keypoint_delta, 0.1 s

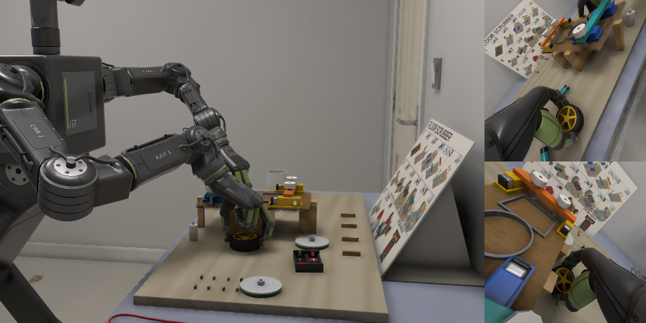R 4 358 1080, -1 100 -1, 98 0 -18, 57, tips 15 11 125, 25 83 126, 6 83 125, -10 40 60, -21 40 54. L -34 358 1440, -1 100 0, -76 -1 65, 57, tips 16 -11 125, 24 -83 125, 6 -83 125, -9 -40 61, -21 -40 55. Base. Camera 1221, 0 18 98, 100 1 0

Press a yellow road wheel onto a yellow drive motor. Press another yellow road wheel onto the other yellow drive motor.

R500496500515499497485499503t502536491i498479497m499480496r500501498l500500499 L502497501509499487488499507t502461489i497522496m499523494r500500498l500500498 B500500500
